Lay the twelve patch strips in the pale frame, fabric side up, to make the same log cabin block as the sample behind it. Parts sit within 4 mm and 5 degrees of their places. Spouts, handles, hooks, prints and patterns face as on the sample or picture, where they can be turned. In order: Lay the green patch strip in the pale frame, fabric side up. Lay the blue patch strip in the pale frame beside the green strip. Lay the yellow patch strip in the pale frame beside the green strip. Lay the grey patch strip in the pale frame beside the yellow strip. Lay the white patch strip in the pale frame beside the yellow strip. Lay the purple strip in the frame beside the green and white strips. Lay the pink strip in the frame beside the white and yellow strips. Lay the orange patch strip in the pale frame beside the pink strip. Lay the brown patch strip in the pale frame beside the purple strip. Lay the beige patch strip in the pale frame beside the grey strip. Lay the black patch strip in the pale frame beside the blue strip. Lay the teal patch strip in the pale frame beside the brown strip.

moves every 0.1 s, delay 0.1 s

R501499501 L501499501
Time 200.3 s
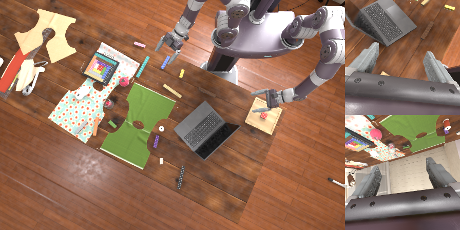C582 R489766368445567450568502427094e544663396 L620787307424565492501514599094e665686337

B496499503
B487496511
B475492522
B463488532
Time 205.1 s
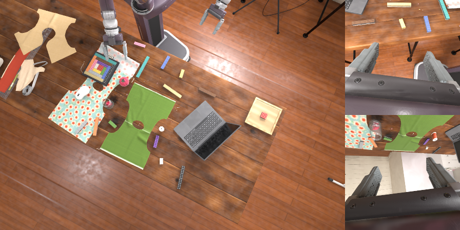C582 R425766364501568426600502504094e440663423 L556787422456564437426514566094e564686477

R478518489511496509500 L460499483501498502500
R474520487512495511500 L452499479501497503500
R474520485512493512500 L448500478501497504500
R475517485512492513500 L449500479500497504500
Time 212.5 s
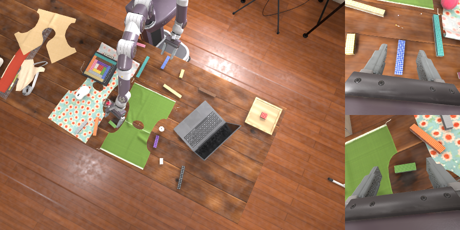C582 R404826283451567444424500566094e445745369 L493826395461560430413500549062e519728462

hold
hold
hold
hold
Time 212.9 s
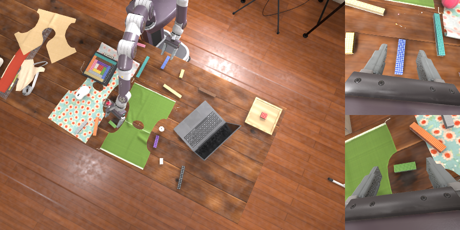C582 R404826283451567444424500566094e445746369 L493826395461560430413500549062e519728462

R497507498500500500481 L498509498500499500473
R493516494 L495518494500498500500
R490521491 L493522491
R490520491 L493521491
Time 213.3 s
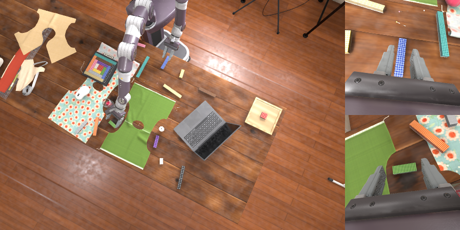C582 R401832281451567444425500566075e443753367 L491833392462560430412500548035e517734458

R493514493499500500500 L496516493
R496509496 L498511496
L499505500
R500500501
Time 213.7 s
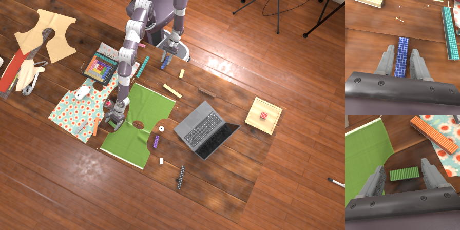C582 R399837278451567444425500566075e442760366 L490838389462560430412500548035e516739455

hold
R500499502500500500460 L500499501500499500465
R500499502500500500460
R500499502500500500460
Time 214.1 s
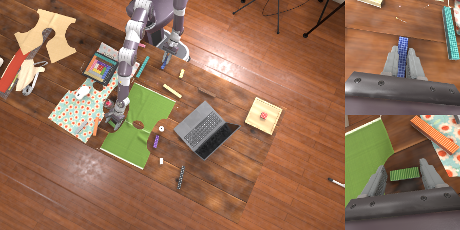C582 R399837278451567444425500566060e442760366 L490838389462560429412500547020e515739455

R500499502500500500490
R500499502500500500490
R500499502500500500490
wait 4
R503486503500499500500 L502487500
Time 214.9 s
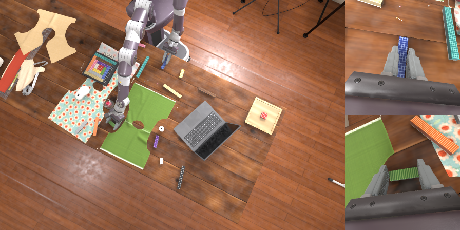C582 R399837278451567444425500566060e442760366 L490838389462560429412500547020e515739455

R509474505501497499500 L507474499500499500500
R524467511503493498500 L520467497500496500500
R538469516505489496500 L534468494500493500500
R548475519506485496500 L545475491500491500500
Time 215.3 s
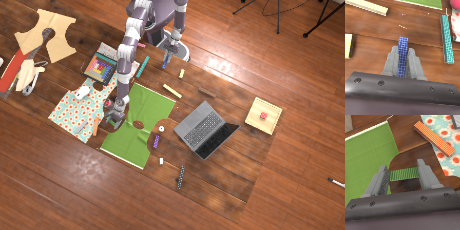C582 R406827280457569442420500560060e445744369 L496828388465560428410500543020e520729460

R552482520506483496500 L550482489500489500500
R553488520507483496500 L551489489500489500500
R552491521507482496500 L553492488500489499500
R552492522505482497500 L553496489499489499500
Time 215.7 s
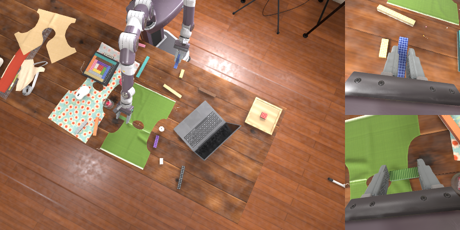C582 R428820287475576441408499539060e451730374 L517821383476560424404499530020e530726461

R553494522504482498500 L553498489499489499500
R553496522504481499500 L553499490500489499500
R552497522503481499500 L553499489500489500500
R552499522502481499500 L553500489500490500500
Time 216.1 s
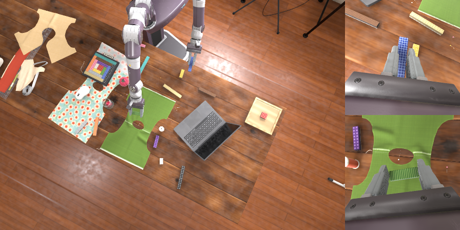C582 R450817295492580441401499512060e458722379 L540820378488560421401500514020e539728460

R551499522500481499500 L553500489500490499500
R550500522499481499500 L553501490500490499500
R550500523499480499500 L554501490499491500500
R549500521500480499500 L554501489499491500500
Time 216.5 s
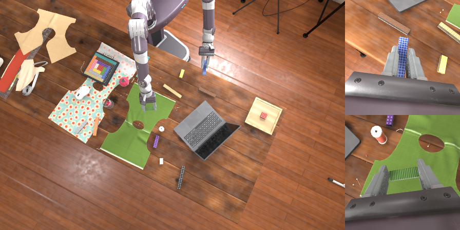C582 R472817303509580441401500484060e465720384 L563821373499560420400500501020e549732457

R548500520500481499500 L551502489500492499500
R548500520499481499500 L547504490500493499500
R548499521499481499500 L541504492500494499500
R548499521499480498500 L531504495500495499500
